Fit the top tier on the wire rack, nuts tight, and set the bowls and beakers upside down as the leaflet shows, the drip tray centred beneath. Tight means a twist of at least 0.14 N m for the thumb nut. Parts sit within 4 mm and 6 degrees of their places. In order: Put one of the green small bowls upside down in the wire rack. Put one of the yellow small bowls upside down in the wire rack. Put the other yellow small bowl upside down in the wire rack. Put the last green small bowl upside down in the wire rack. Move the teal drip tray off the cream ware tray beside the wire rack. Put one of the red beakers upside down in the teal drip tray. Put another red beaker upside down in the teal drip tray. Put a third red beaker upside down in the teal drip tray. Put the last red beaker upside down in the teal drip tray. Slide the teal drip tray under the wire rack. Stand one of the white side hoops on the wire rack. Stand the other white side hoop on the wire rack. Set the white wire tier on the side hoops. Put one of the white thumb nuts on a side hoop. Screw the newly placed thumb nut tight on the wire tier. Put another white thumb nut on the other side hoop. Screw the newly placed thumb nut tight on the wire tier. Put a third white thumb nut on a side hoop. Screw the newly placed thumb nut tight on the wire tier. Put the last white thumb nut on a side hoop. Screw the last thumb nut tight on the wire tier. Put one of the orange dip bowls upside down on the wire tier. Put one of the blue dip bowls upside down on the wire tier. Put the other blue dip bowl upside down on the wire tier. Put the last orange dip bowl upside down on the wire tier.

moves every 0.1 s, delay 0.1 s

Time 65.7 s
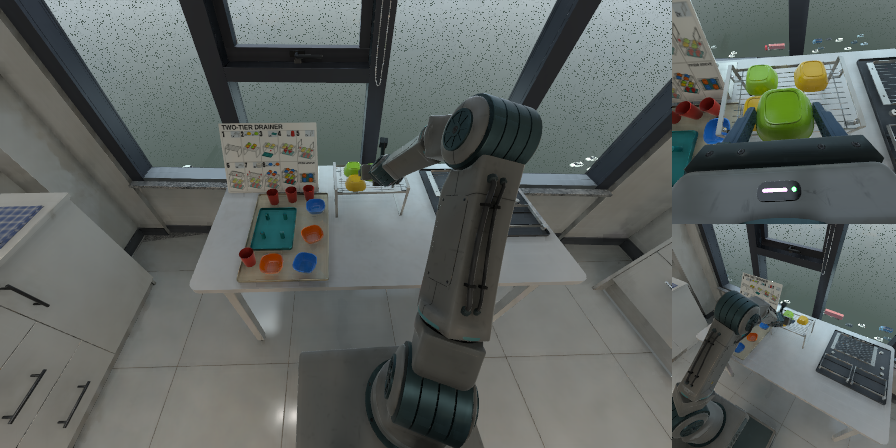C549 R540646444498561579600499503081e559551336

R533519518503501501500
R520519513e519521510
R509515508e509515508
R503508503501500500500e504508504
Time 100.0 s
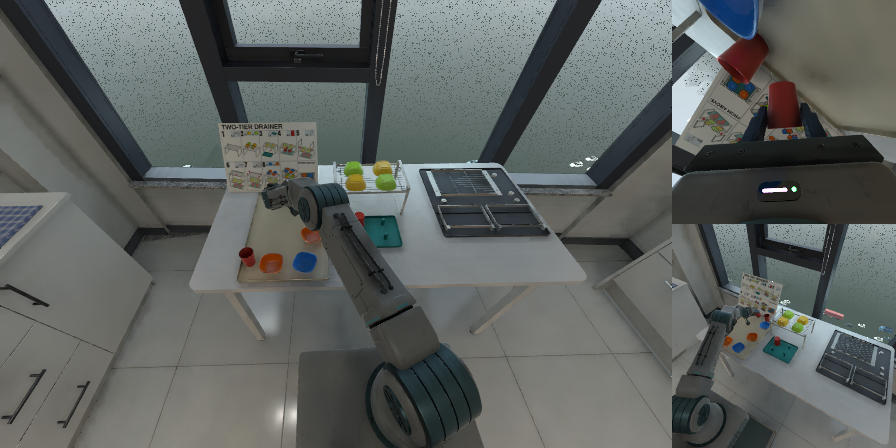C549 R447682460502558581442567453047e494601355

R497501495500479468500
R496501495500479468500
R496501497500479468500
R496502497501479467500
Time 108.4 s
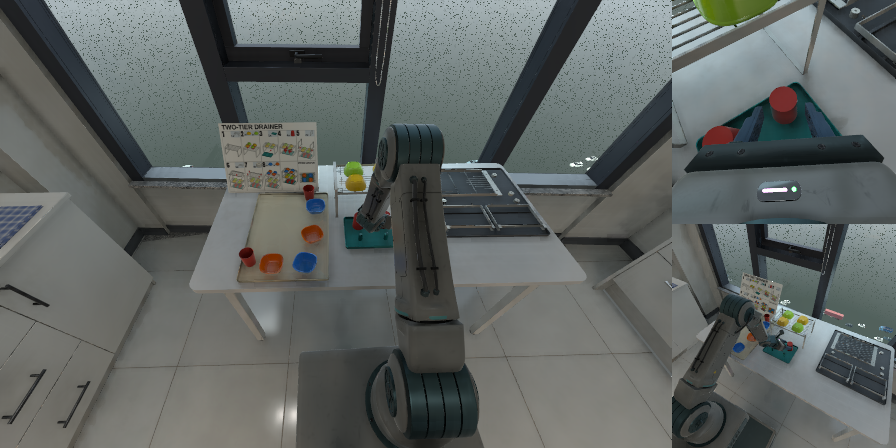C549 R547683420533574559589496455060e532561348

R503482510493486505500
R509492513498486504500
R507499511501489503500
R503504507502493502500
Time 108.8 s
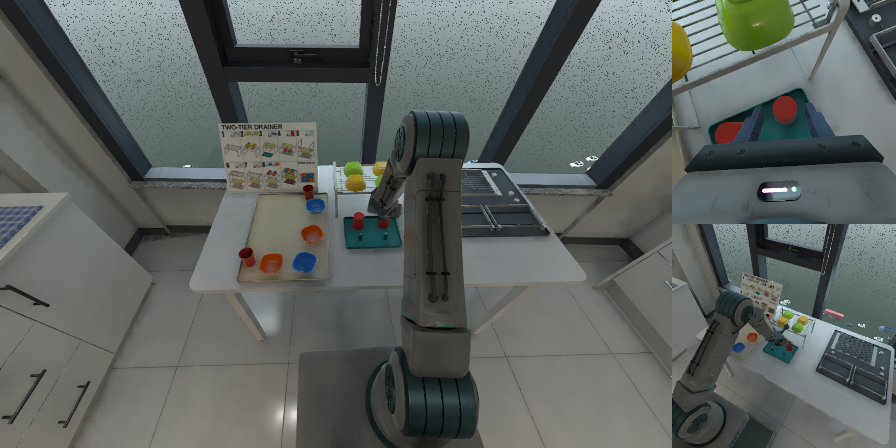C549 R549678424518578559596499473060e542557345

R502504504502495501500
R501503502
R500501501
hold
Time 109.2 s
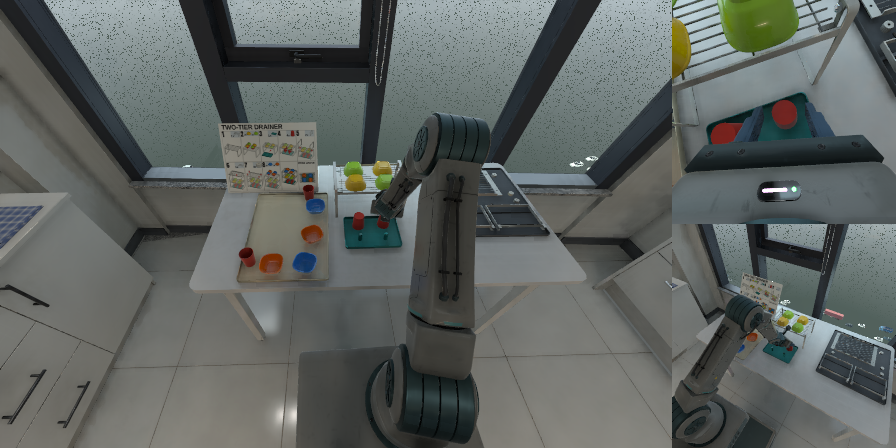C549 R549680425514578561597500477060e548559346

hold
hold
R500506501
R500512503
R501520504
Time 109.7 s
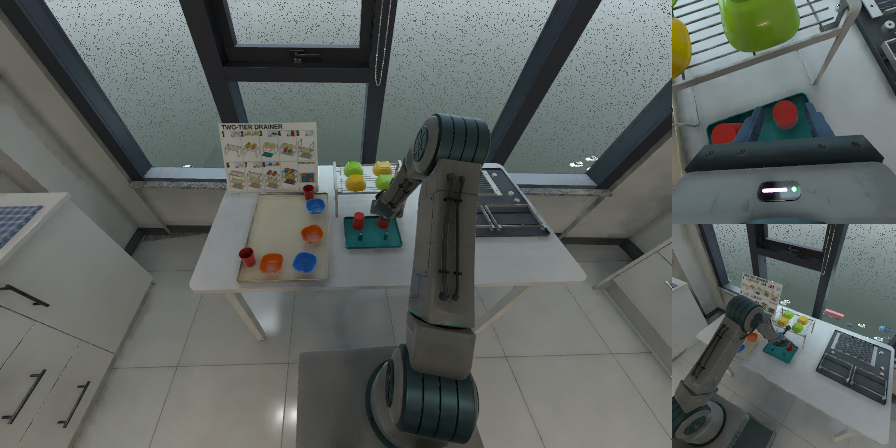C549 R549681426515577562597500477060e548561347

R501524505
R501524505
R501521504
R501517503501500501500
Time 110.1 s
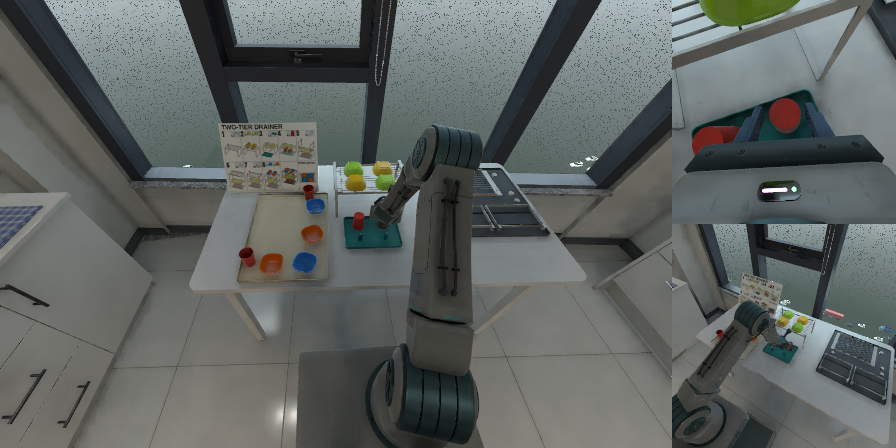C549 R550692428514578561597500477060e551569352

R501514503
R500508502
R500503501
hold
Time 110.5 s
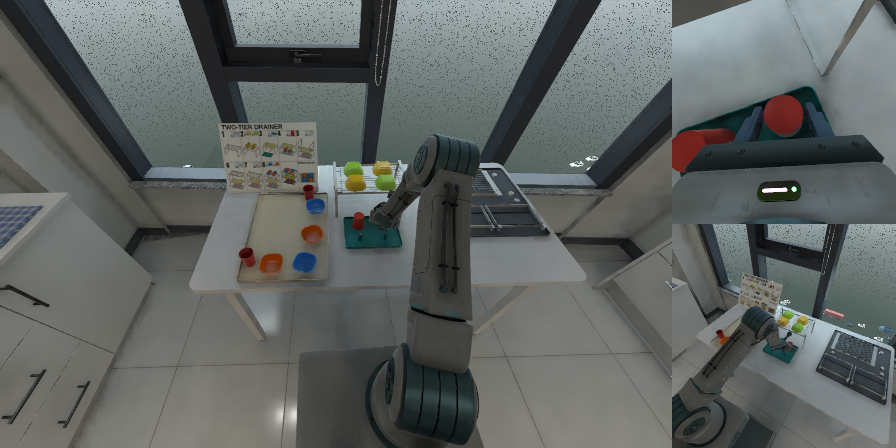C549 R550696429514577562597501477060e553573354

hold
hold
R500499499500499500497
hold
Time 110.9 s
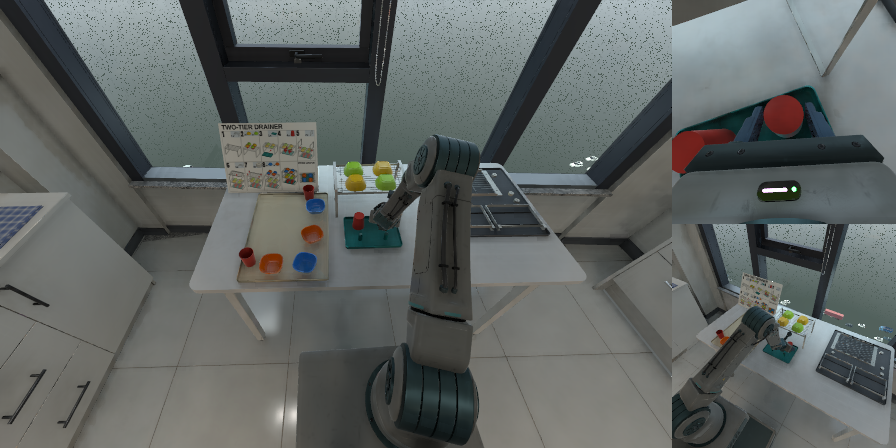C549 R550696429514577562597501477060e553573354

R500500500500500500497
hold
R500500500500500500497
hold
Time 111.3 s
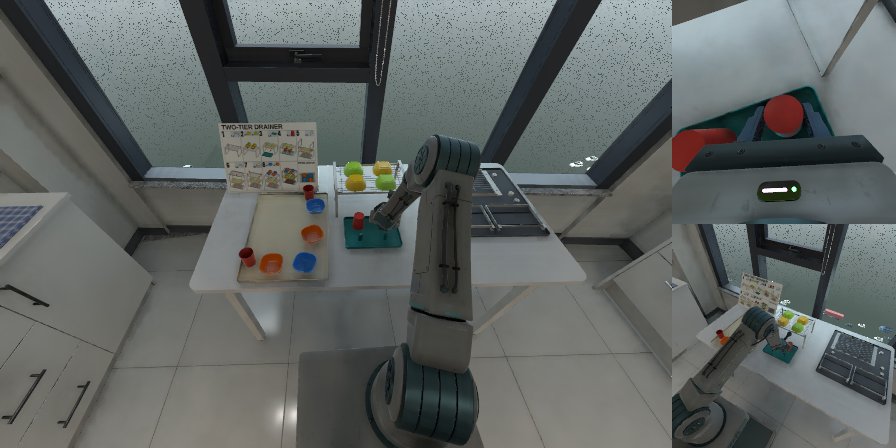C549 R550696429513577562597501478050e553573354

R500500500500500500497
hold
R500500500500500500497
hold
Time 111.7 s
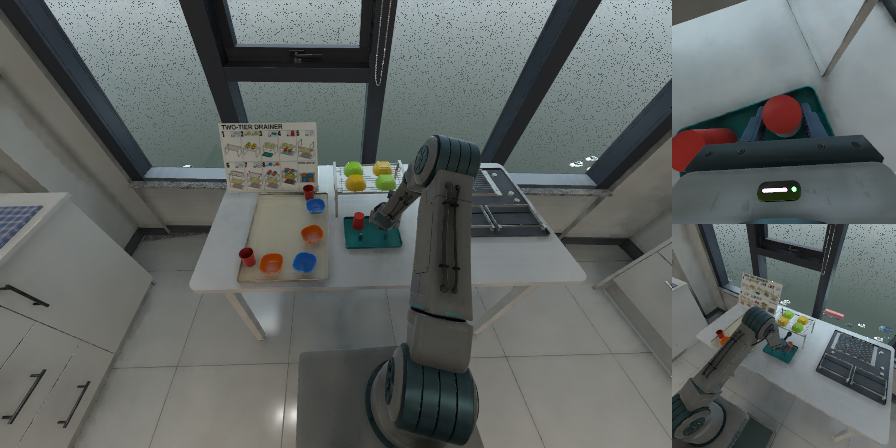C549 R550696429513577562597501478047e553573354

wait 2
R500497500
R500496500
R500496500
hold
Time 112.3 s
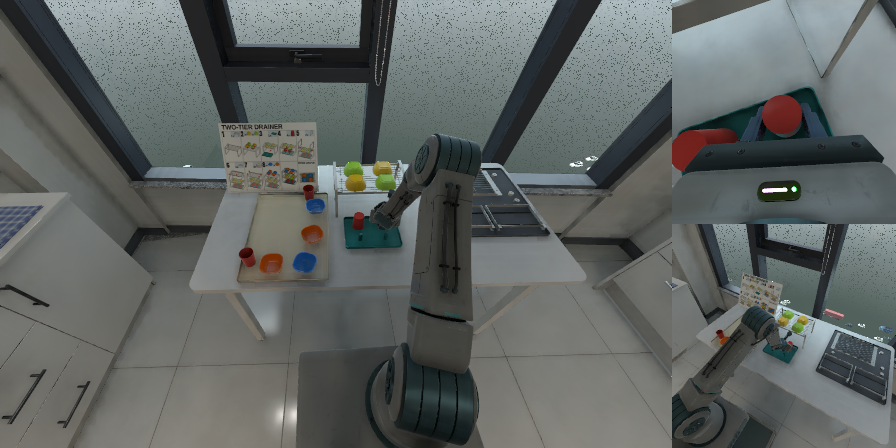C549 R550695429513577562597501478047e553572353

hold
hold
R499502499
R498504498501500500500
R498503498
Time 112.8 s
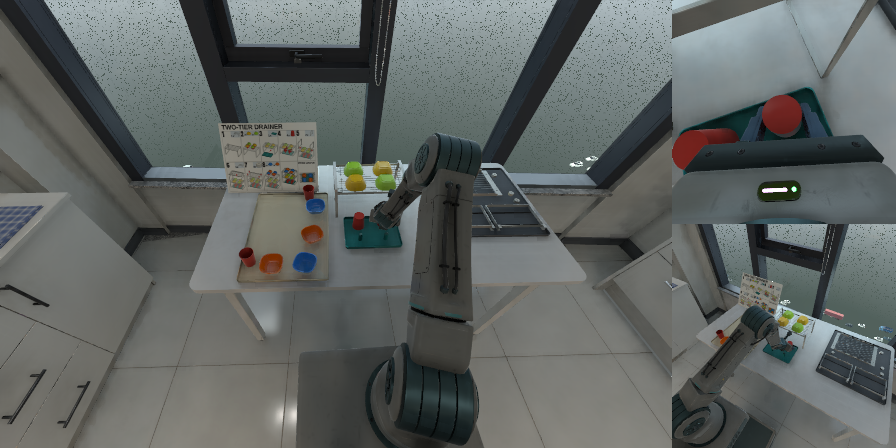C549 R549695429513577562597501478047e553573353

hold
hold
R499500500500500500510
hold
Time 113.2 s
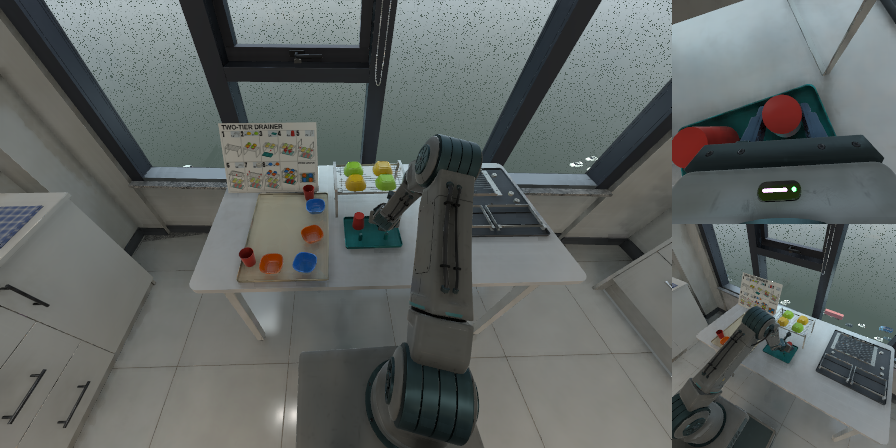C549 R549695429513577563597501478056e553573353

hold
hold
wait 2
R500493496500500500503
R499485493500501500500
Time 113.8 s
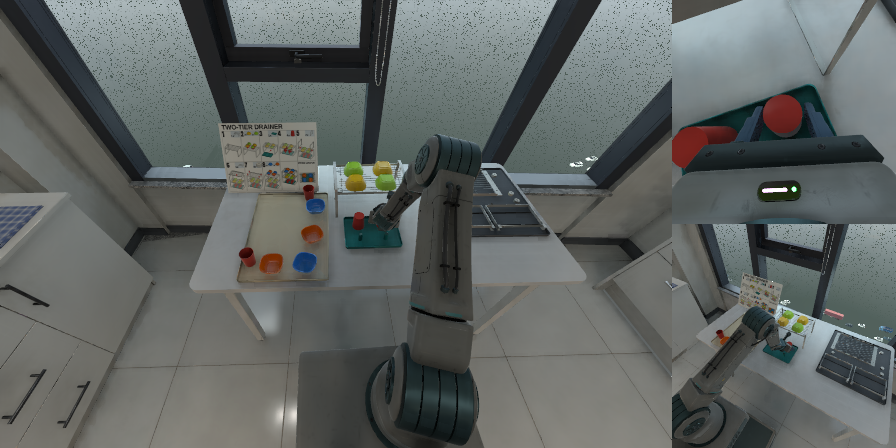C549 R549694427514577563597501477060e553572353

R498474491501504502500
R496466490501509505500
R495461492501519511500
R493461495502529516500e473469481
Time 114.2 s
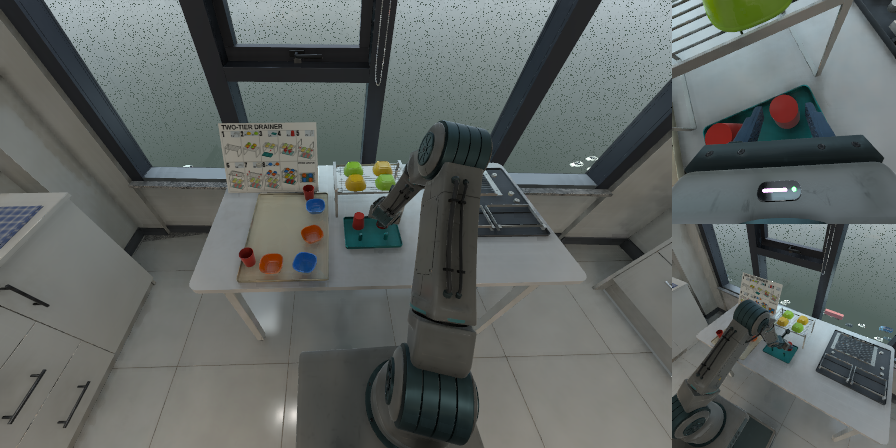C549 R548681424517577562593509463060e549560346

R490463497504533518500e470473482
R486464498505533519500
R481464498506533520500
R474463498508533521500
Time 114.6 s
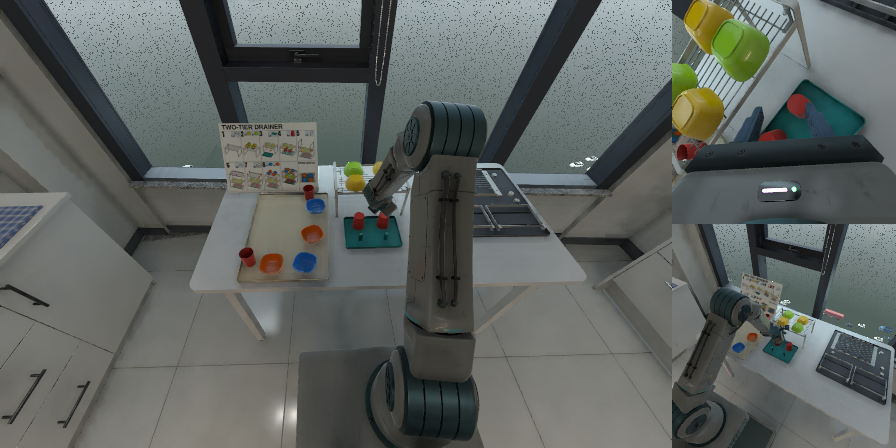C549 R540663423524578557552539424060e539550338

R465465500510532522500
R456468503512530524500
R449475508513528526500
R443482513513526527500
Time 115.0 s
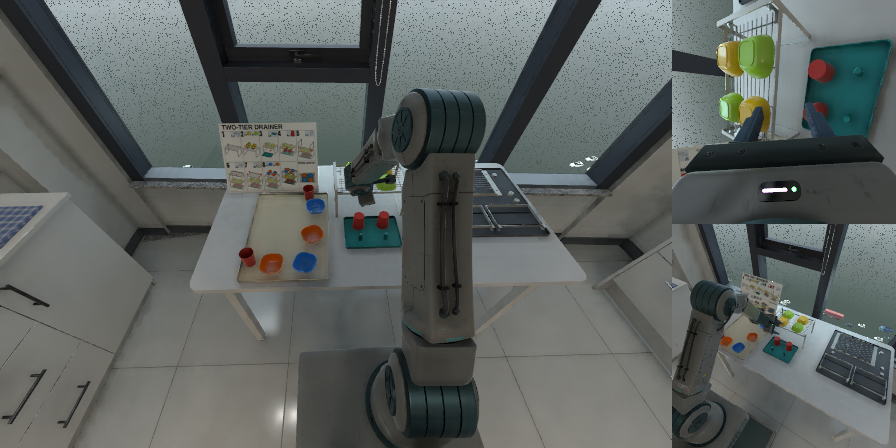C549 R521651425522576561498563422060e533544333

R441493517513525529500
R442501520512524530500
R446508521511524530500
R449514523510524531500
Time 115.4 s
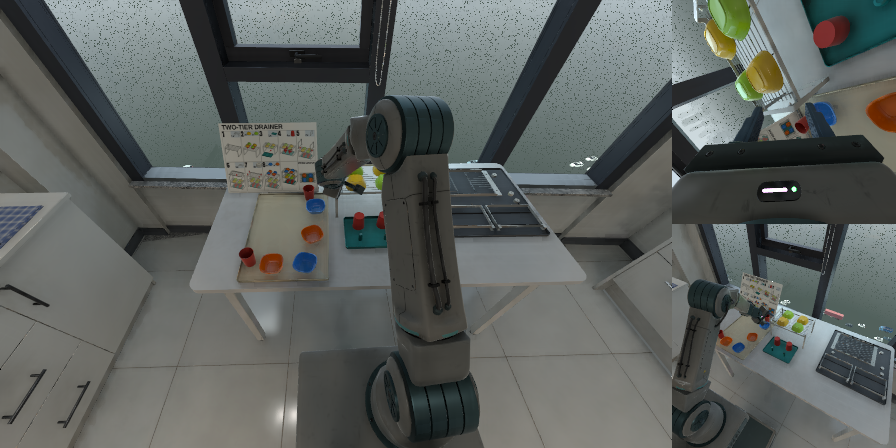C549 R497652434512573567445561444060e524550337

R452519524509523532500e484529522
R456523526508523533500e487533524
R461528528506523533500
R464533529505522532500
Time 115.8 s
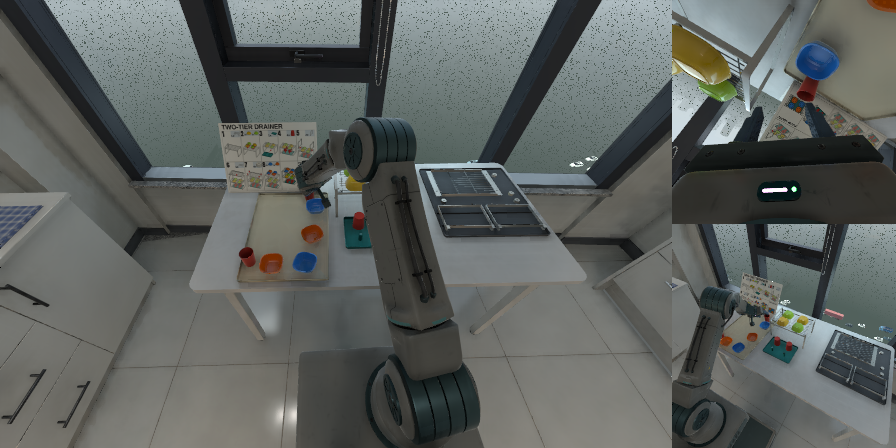C549 R478662445503570572408529475060e517563348

R472534527504519527500
R482531525503515522500
R491523519502510516500
R496516513501506510500
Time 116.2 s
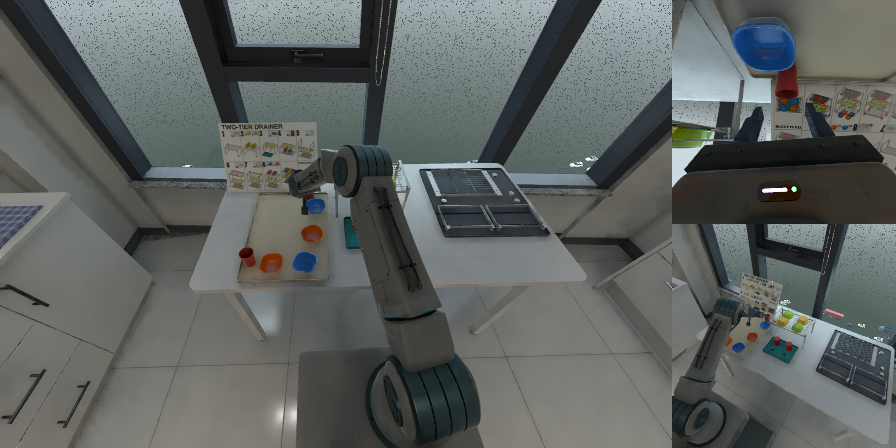C549 R471674455497567574400502495060e514580355

R499508507
R500503503
R501501501500500500500
R501500500
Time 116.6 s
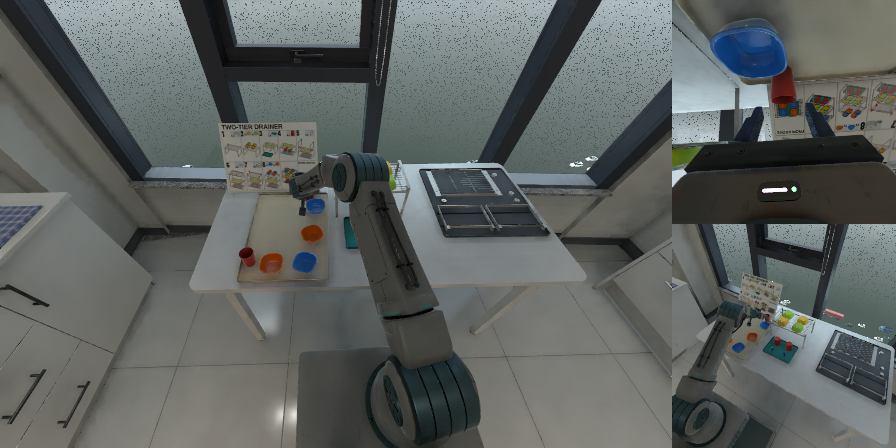C549 R470676456497567574400500496060e514583357

hold
hold
R500506503
R500512506
R500518510
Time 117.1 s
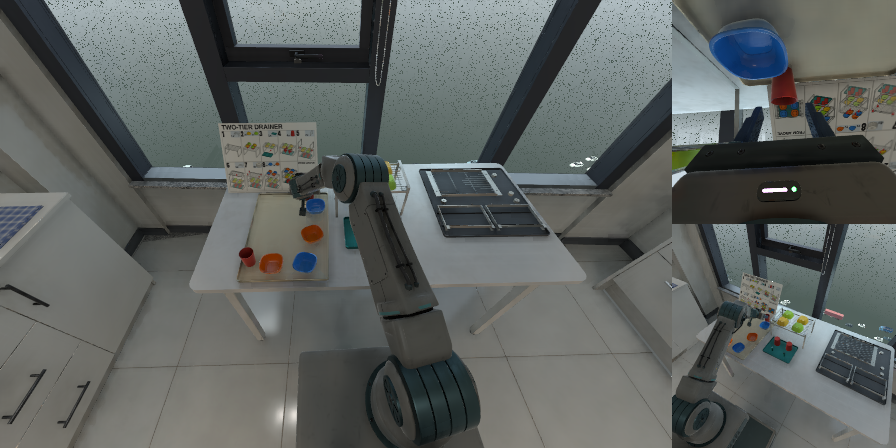C549 R470678457497567574400500496060e513585358

R500520513
R500520514500500501500
R499517515
R499513513
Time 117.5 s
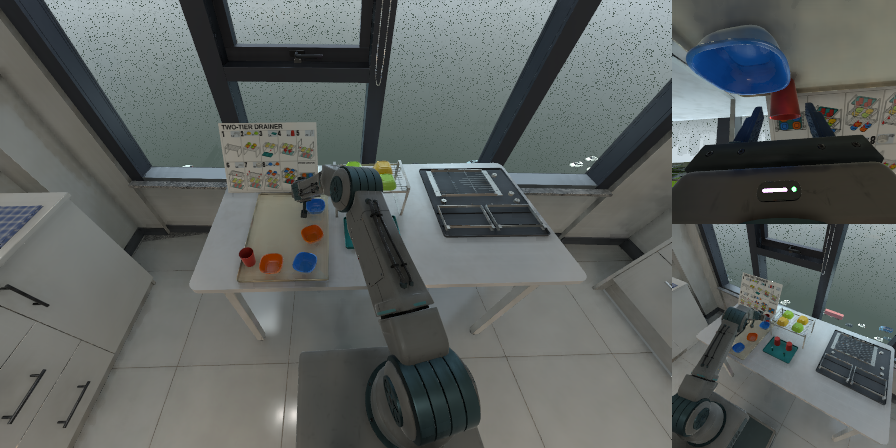C549 R470687464497567574400499496060e512596361

R500511511
R500506506
hold
R500499500
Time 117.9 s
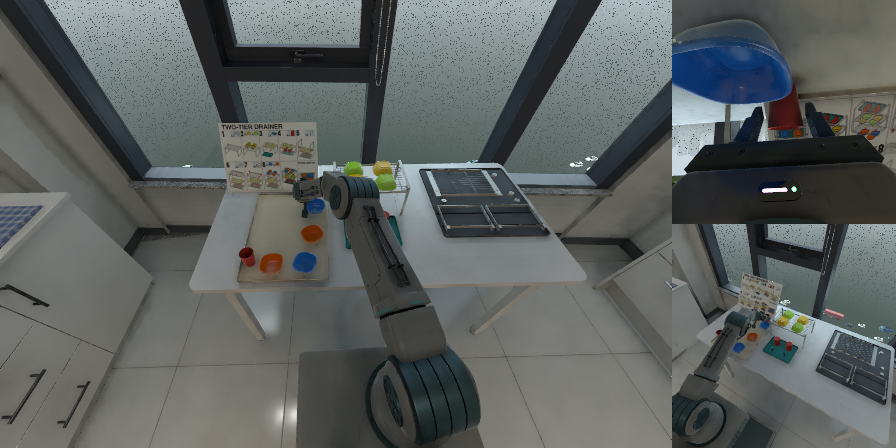C549 R470689466496567574400499496060e512601362

hold
R500500500500500500497
R500500500500500500496
R500500500500500500497
hold
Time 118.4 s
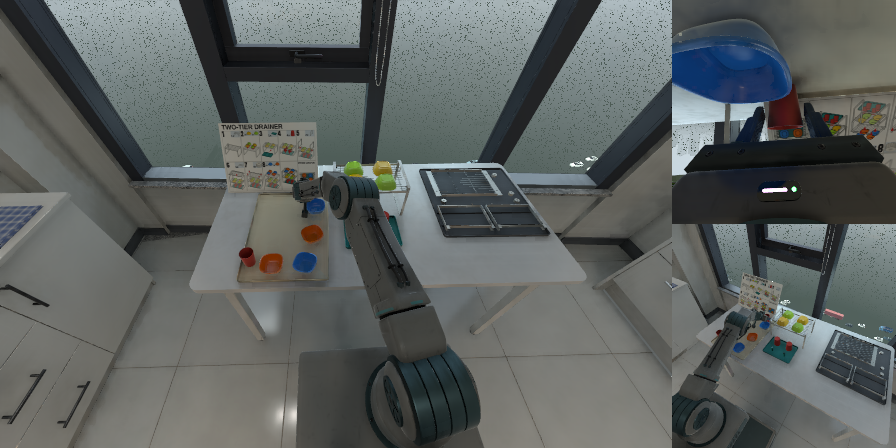C549 R470689466496567574400499496054e512601361

R500500500500500500497
hold
R500499500500500500497
hold
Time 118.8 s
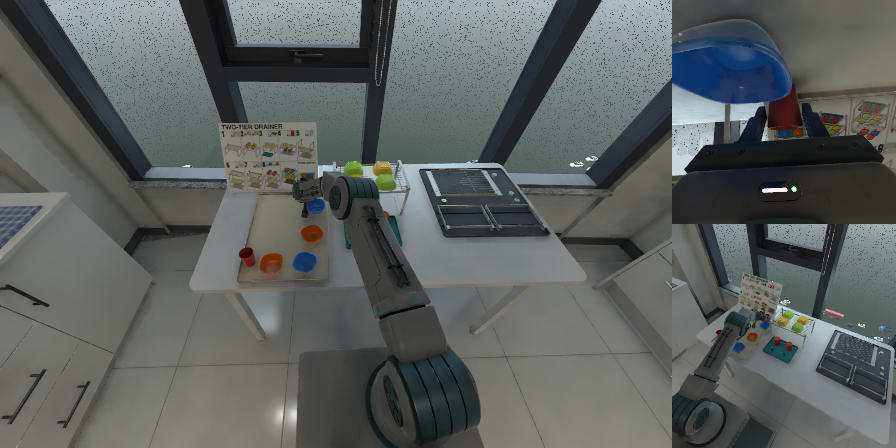C549 R470689466496567574400499496048e512601361

R501500500500500500497
hold
R500500500
hold
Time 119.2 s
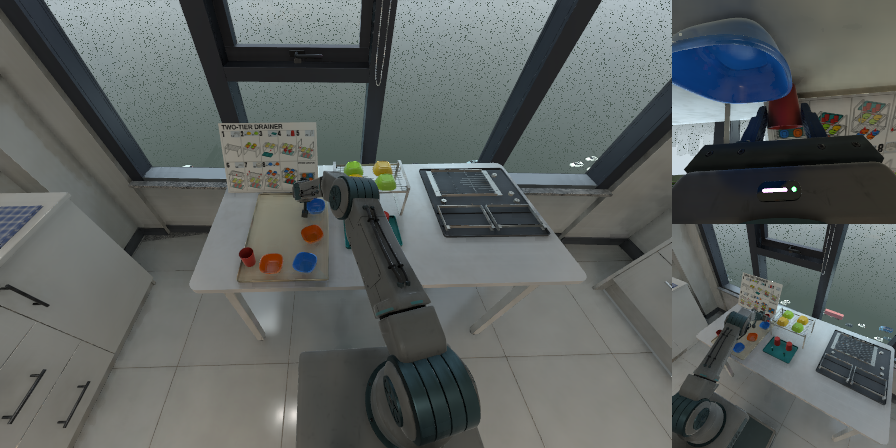C549 R470689466496567574400499496047e512601361

hold
R500493500
R500486500500499499500
R499483499501495493500
R496486498502490485500
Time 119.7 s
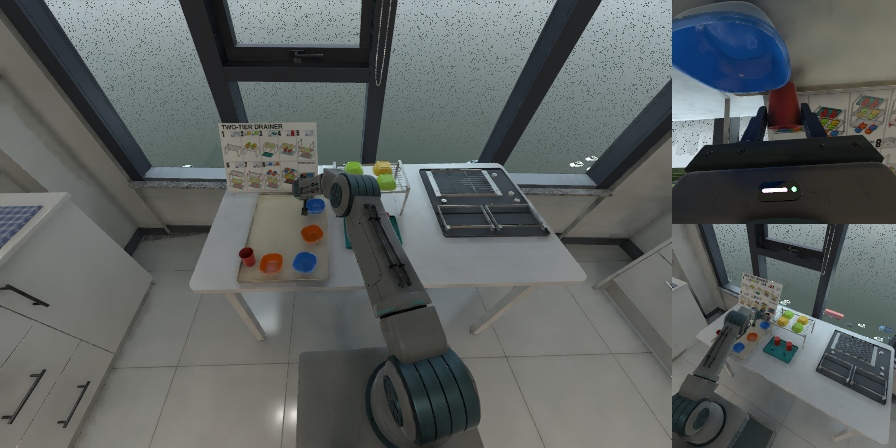C549 R470685466497567574400503493047e512598361

R492488498502484476500
R491491496502480470500
R491493496502479467500
R490495496501479466500
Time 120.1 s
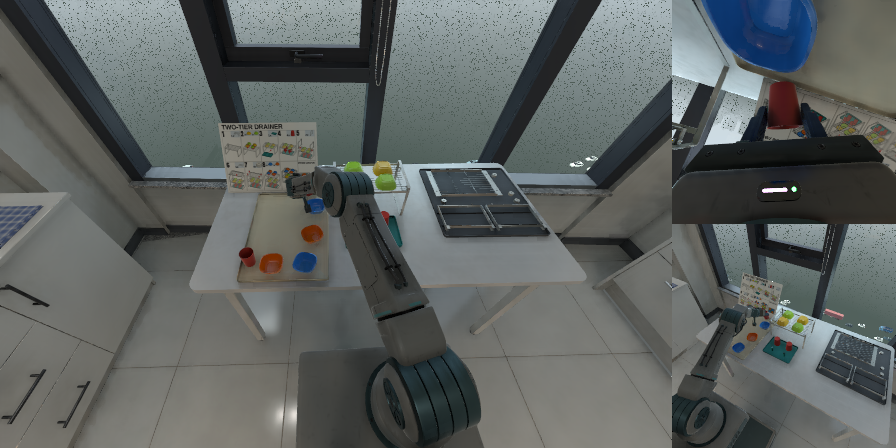C549 R467681465503564577415542468047e506596359

R490496496501479466500e488503496
R491496495500478466500e489502497
R491497494499479465500
R491498495499479465500
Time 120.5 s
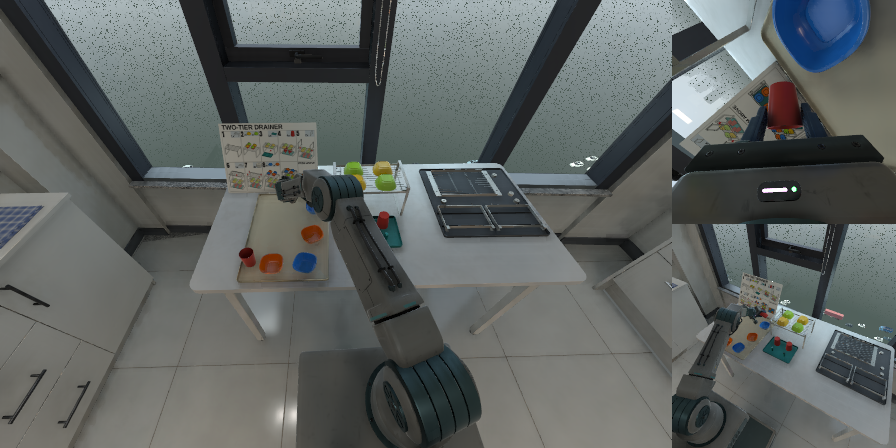C549 R462679463511560579467578446047e500597357

R490500495499479465500
R492500495499480465500
R491500494499480465500
R491501494499480465500
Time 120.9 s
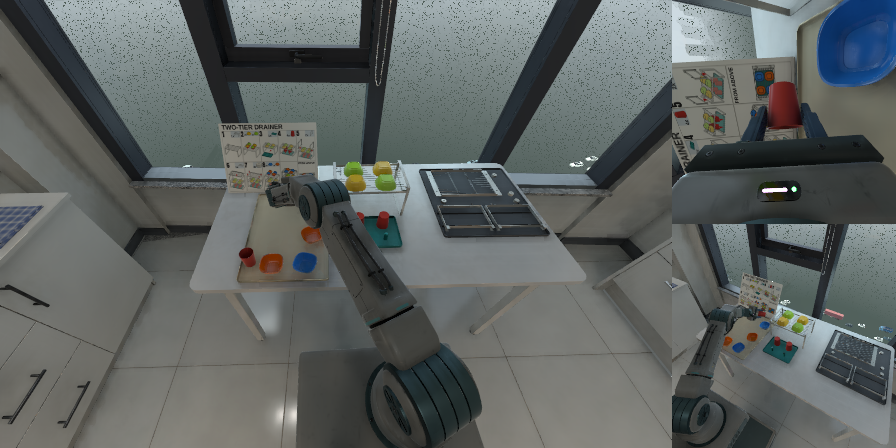C549 R458679461516554583526579444047e493599354

R492502494498481465500
R491504494498482464500
R491505493498482464500
R492507493498482464500
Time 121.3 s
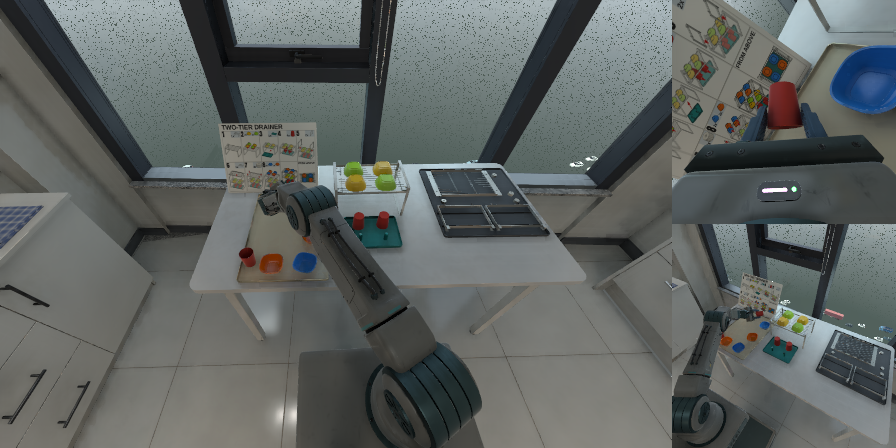C549 R455681458519547586575549456047e487602351

R494508494499483465500e489511494
R494510495499485467500
R496511496499488472500
R497510497499491479500
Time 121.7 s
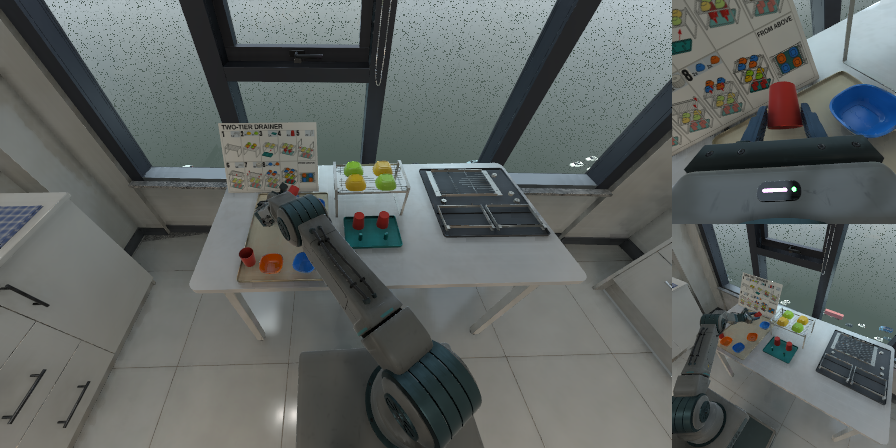C549 R453685456521539590596509474047e482607349

R499511498499495487500
R499509499500497494500
R500509499499499498500
R500508498497500500500
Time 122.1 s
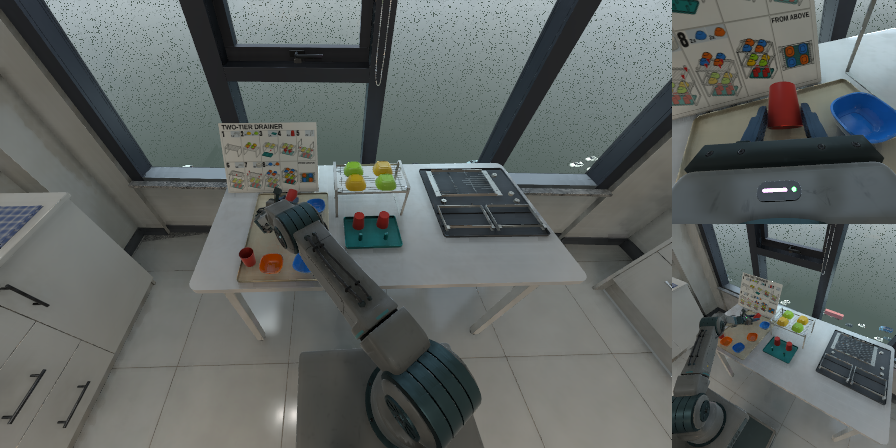C549 R452689455521539590597500478047e481612348

R499506494494500502500
R498505490492500502500
R497506488490500502500
R497508488489500503500
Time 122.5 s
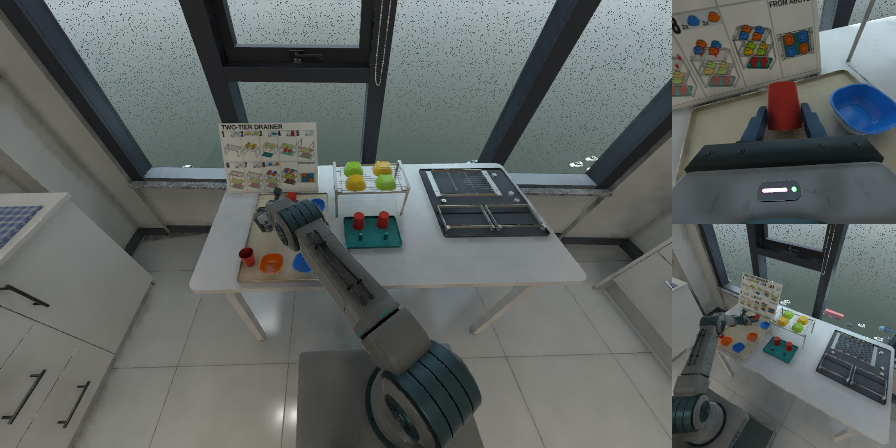C549 R451691452519549585597500478048e482608349

R496509489488500503496
R497508490489500503508
R498508492490500503500
R499506494492500502500
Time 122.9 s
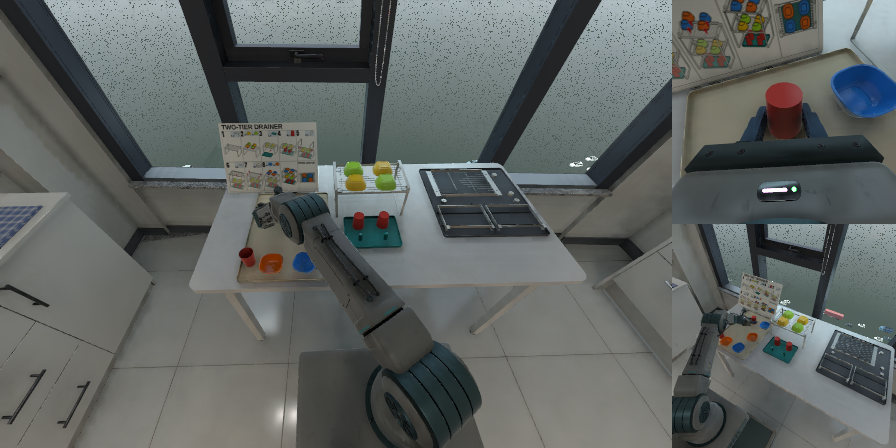C549 R450694448517561577597501478048e485605350

R500504497495500501500
hold
hold
R501494500
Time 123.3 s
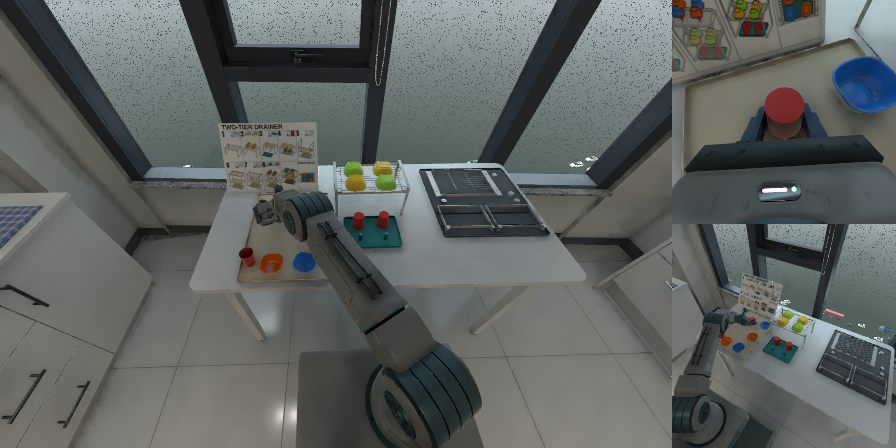C549 R450695447517564575598500478048e486605351

R502486499
R509474496500502500500
R519469490500505499500
R533468482500507498500e512455494
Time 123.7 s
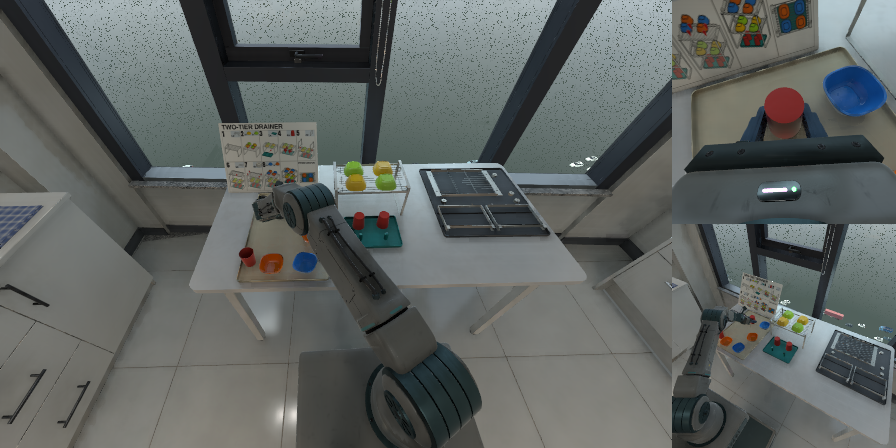C549 R456684444520564574596500474048e488594350

R545472476501509498500e515453492
R554479472501511498500
R558487470500512497500
R559494470500511497500
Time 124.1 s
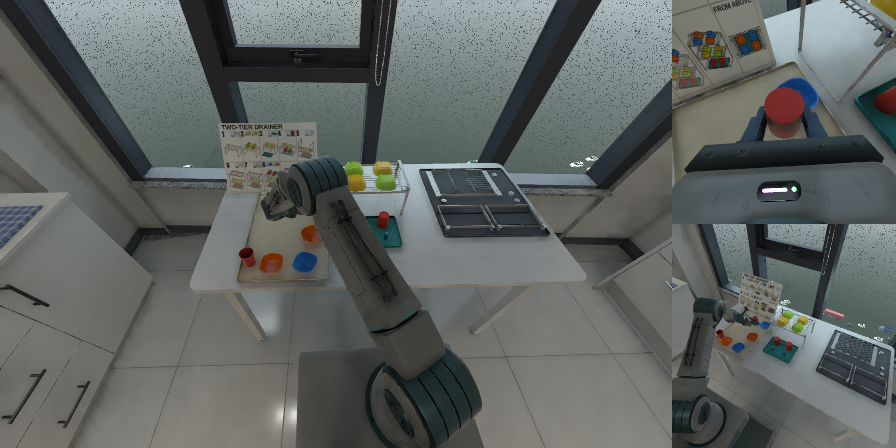C549 R478677432533563570591497460048e494576346

R561498471501511497500
R561502471501510498500
R559506472500508498500e516485499
R558508473499506498500
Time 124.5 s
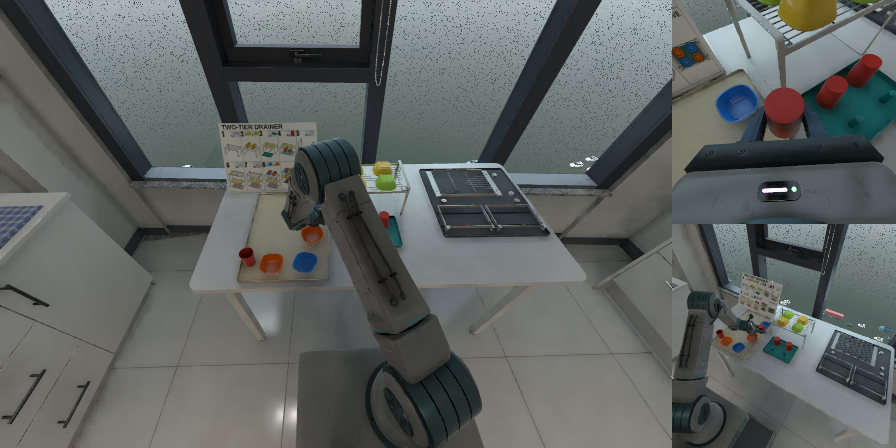C549 R501678421542561567586496449048e500567344

R556509474499505499500
R549509477
R541508482500502500500
R530507488500502499500
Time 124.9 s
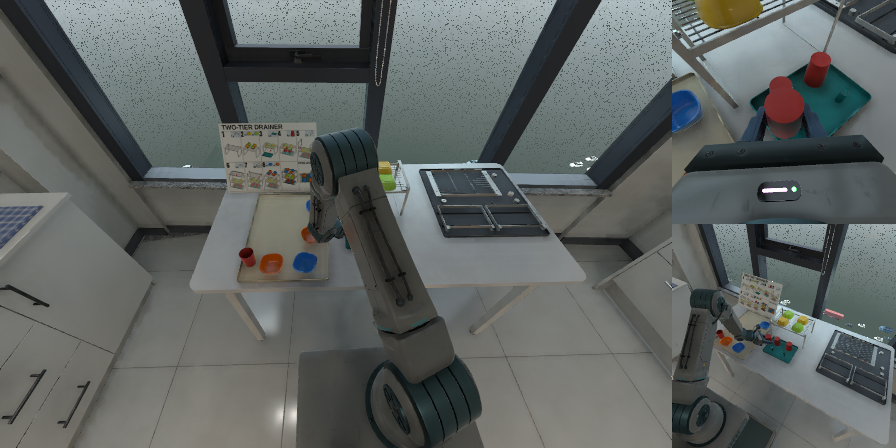C549 R522681411546562564583495445048e506564344

R519505492
R508503496
R503501498
hold
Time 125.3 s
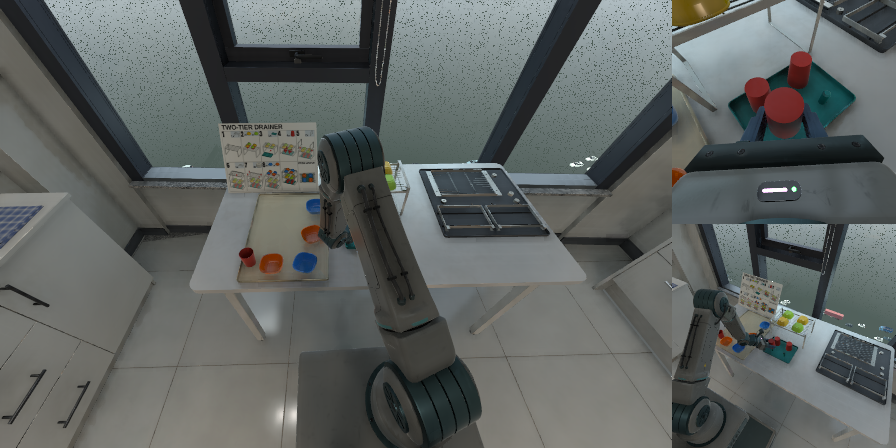C549 R527683409547561563583494444048e507564345

R501500500
hold
hold
R500506500499501501500
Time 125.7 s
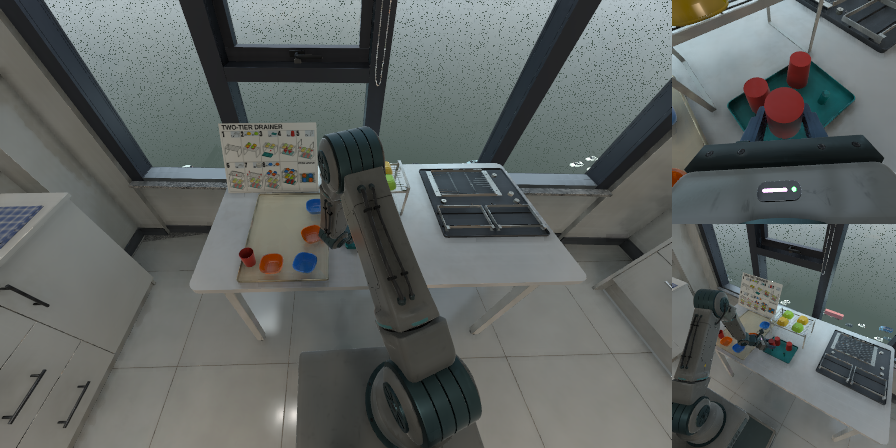C549 R527683409547561563583494444048e508564345

R500513500
R500519500499500501500
R500520500
R500518500
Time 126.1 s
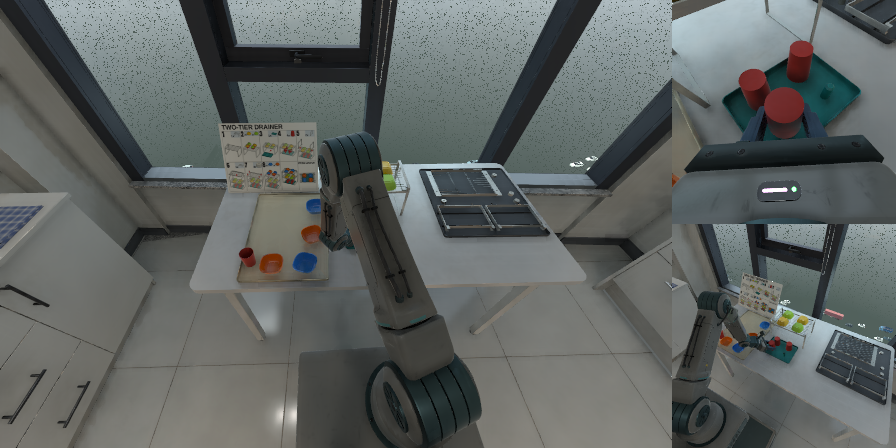C549 R527690409547563562582494444048e507570348

R499514500
R500511500
R500509500
R500506500
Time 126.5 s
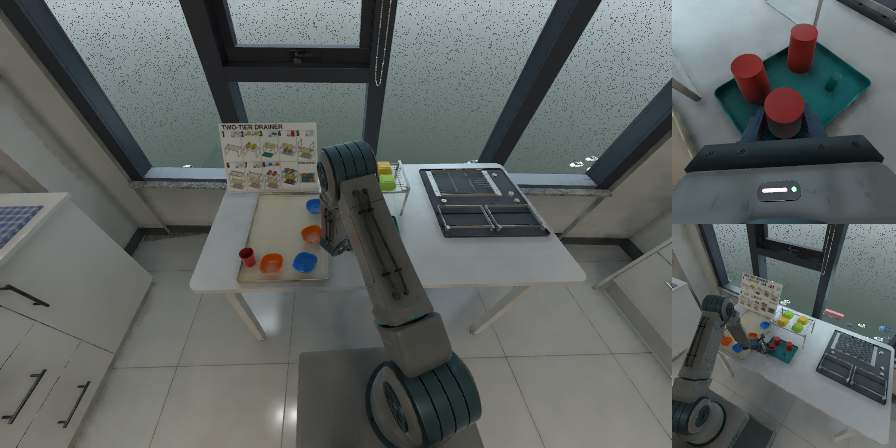C549 R527695409547563562582494444048e506574351

hold
hold
R500500500500500500510
hold
